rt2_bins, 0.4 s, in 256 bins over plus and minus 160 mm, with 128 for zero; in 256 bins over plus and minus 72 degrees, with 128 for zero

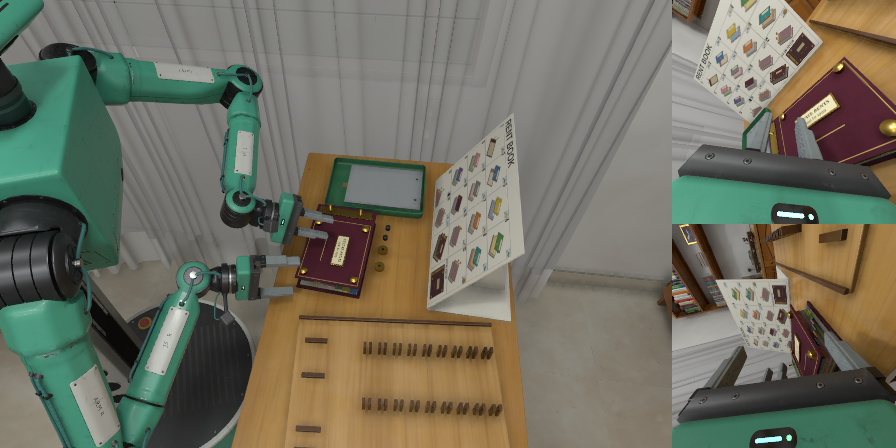R 448 -143 104, 97 -6 -22, -22 2 -97, 110. L 551 -38 125, 90 -19 -38, -43 -34 -84, 33. Base. Camera 436 -737 1014, 12 61 -78, 97 -23 -3

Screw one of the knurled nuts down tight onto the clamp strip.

0 128 128 128 128 128 128 1 164 125 124 123 166 152 172 128 128 128
